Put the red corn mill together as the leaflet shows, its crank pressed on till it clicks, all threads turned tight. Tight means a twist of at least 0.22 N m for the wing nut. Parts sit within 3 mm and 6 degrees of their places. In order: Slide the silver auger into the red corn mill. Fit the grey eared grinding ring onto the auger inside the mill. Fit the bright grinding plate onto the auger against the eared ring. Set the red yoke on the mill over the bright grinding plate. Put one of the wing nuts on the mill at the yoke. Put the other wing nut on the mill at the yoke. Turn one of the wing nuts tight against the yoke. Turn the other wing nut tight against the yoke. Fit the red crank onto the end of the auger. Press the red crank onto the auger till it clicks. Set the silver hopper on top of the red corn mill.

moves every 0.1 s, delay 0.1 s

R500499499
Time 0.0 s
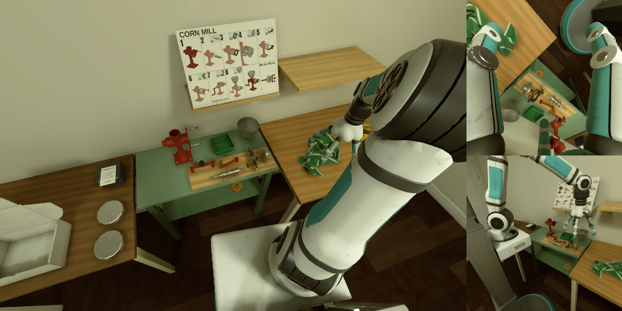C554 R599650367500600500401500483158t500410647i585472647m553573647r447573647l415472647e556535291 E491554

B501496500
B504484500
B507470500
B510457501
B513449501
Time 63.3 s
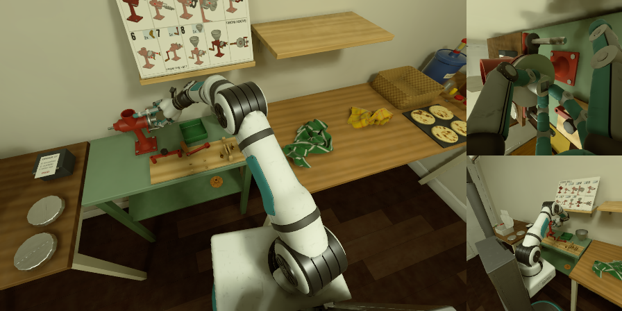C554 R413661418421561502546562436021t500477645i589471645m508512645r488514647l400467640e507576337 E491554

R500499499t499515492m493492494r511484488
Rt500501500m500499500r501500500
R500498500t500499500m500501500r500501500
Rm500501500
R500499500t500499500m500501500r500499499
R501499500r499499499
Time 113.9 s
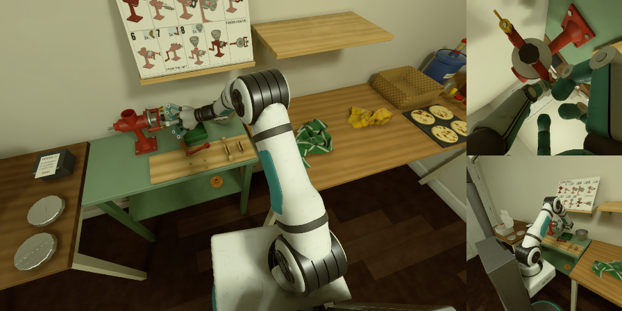C554 R428657409406534507495505400020t500500646i526492608m516522608r484521608l475491608e517567335 E491554

R490501497
R495506501501500500500
R499508503
R500509501
R500508497
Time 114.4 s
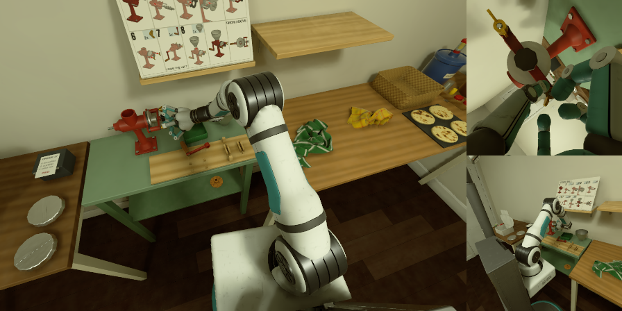C554 R424661409407535507495507400020t500500646i526492608m516522608r484521608l475491608e514569336 E491554

R500508494
R502506492
R504504490
R505501487
R505498485
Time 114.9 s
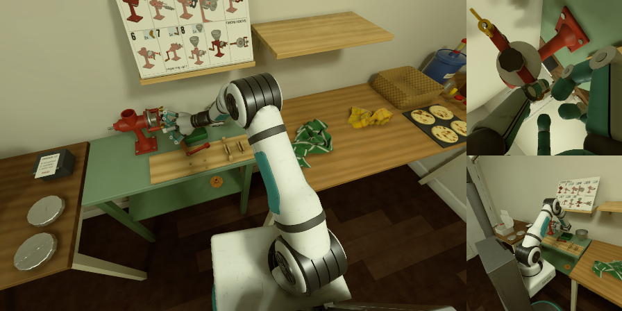C554 R425664406407535508494507400022t500497648i526492608m516522608r484521608l475491608e514570336 E491554

R505493486t500504498
R504488489
R502483494t500506497
R500480499t500506497
R499483505t500504498
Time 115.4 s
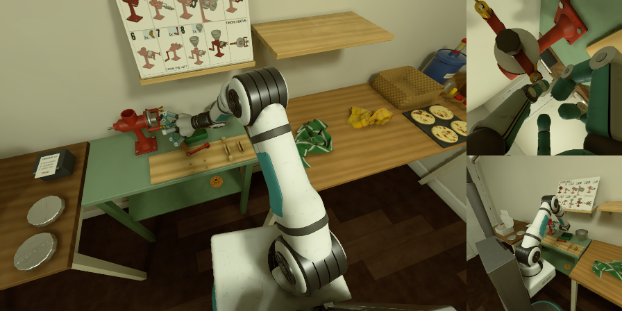C554 R426660401407535508494507400020t500500646i526492608m516522608r484521608l475491608e515565332 E491554

R497488511
R497495514t500499501
R497501514
R497506512t500497502
R498510508t500497502
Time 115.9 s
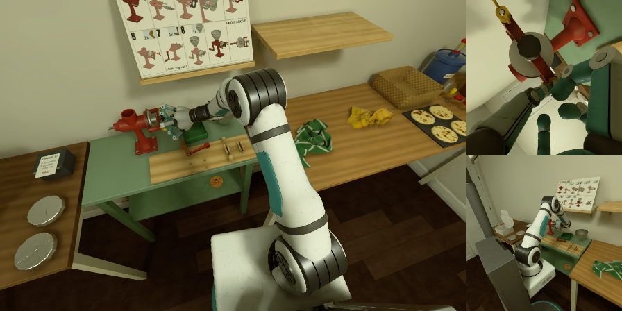C554 R424657408407535507495507400024t500507643i526492608m516522608r484521608l475491608e515566334 E491554

R500514503t500495503
R501518498t500494503
R501516491t500495503
R503511486t500495503
R506504484t500497501
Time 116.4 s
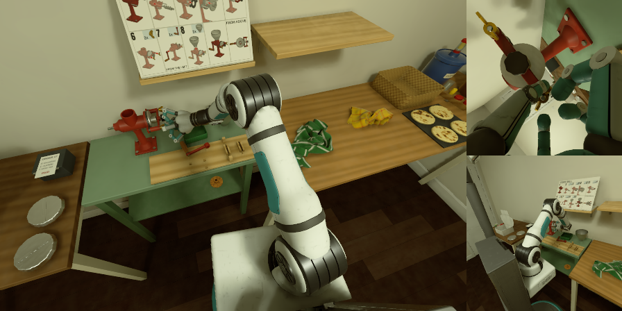C554 R424664407407535507495507400021t500498648i526492608m516522608r484521608l475491608e513570336 E491554

R506497483t500498501
R505492485
R504487490t500504498
R502483495t500509495
R500478500t500509495
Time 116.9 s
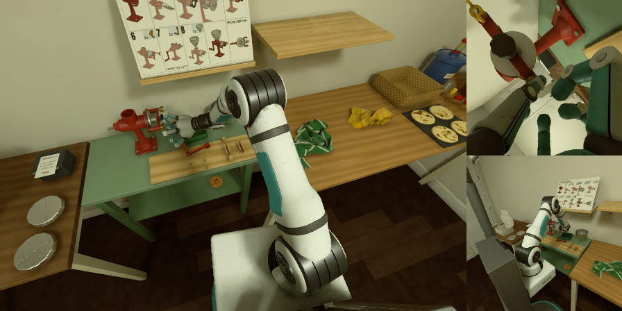C554 R427663401407536508494506400024t500493650i526492608m516522608r484521608l475491608e515566333 E491554

R498477506t500507496
R497487511
R496496515
R496502515
R497506512t500497502
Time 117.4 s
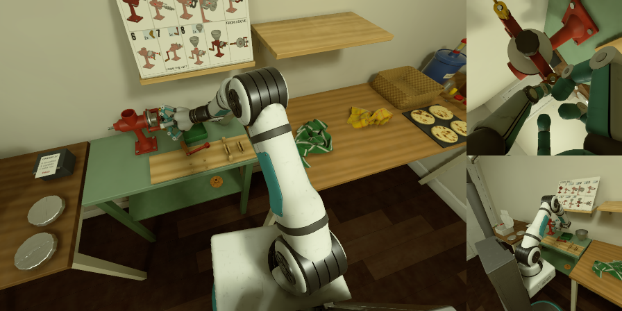C554 R424656406407535507495507400023t500505643i526492608m516522608r484521608l475491608e515565333 E491554

R499511508
R500514503t500494503
R501516497t500493504
R502514491t500494503
R505510486
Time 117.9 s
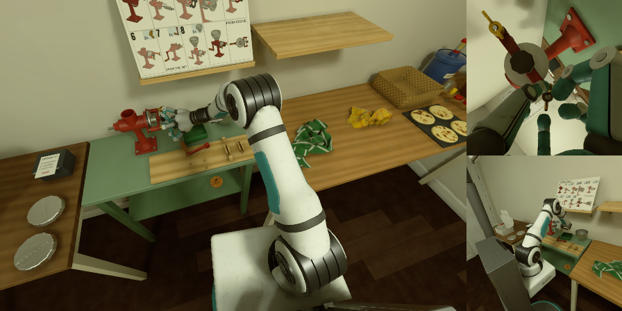C554 R424663409407535507495507400020t500499646i526492608m516522608r484521608l475491608e513570336 E491554

R506504484t500499501
R506497484t500499501
R505492486
R504486489t500504498
R502483495
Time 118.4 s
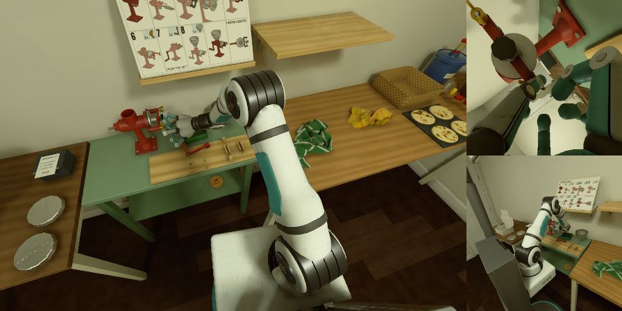C554 R426663402407536508494507400026t500491651i526492608m516522608r484521608l475491608e514567334 E491554

R499479501t500507497
R497479507t500506497
R496487511t500505498
R496495514
R496501515
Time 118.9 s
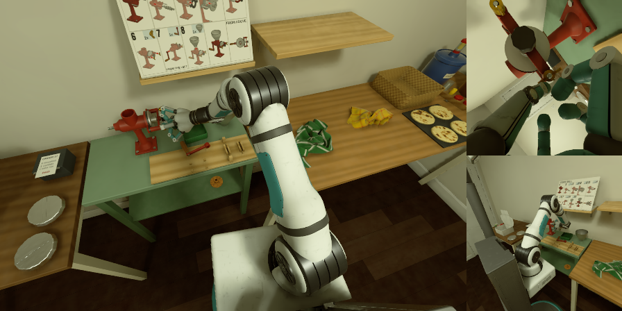C554 R425656405407535507495507400022t500504645i526492608m516522608r484521608l475491608e515564332 E491554

R497506512t500499500
R499511508t500494503
R500515502t500493504
R502517496t500494504
R503514491t500493504
